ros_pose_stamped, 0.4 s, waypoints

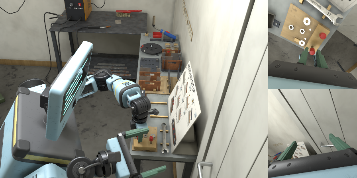R 413 -342 1260, 99 8 -7, 5 -96 -29, 110. L 509 11 896, 0 0 -100, -9 -100 0, 28. Base. Camera 212 -747 1827, 26 75 -61, 95 -32 1
right_pose: {position: {x: 0.4129, y: -0.3416, z: 1.2598}, orientation: {x: -0.727, y: 0.078, z: -0.670, w: 0.125}}
right_gripper: {position: 0.1100}
left_pose: {position: {x: 0.5089, y: 0.0111, z: 0.8957}, orientation: {x: -0.999, y: 0.045, z: 0.002, w: 0.000}}
left_gripper: {position: 0.0276}
base: {forward: 0.0000, left: 0.0000, turn_left: 0.000}

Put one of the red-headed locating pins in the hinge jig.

right_pose: {position: {x: 0.4128, y: -0.3416, z: 1.2599}, orientation: {x: -0.727, y: 0.078, z: -0.671, w: 0.125}}
left_pose: {position: {x: 0.5099, y: 0.0115, z: 0.8904}, orientation: {x: -0.999, y: 0.044, z: 0.001, w: 0.000}}
left_gripper: {position: 0.0000}
base: {forward: -0.0003, left: 0.0000, turn_left: 0.000}
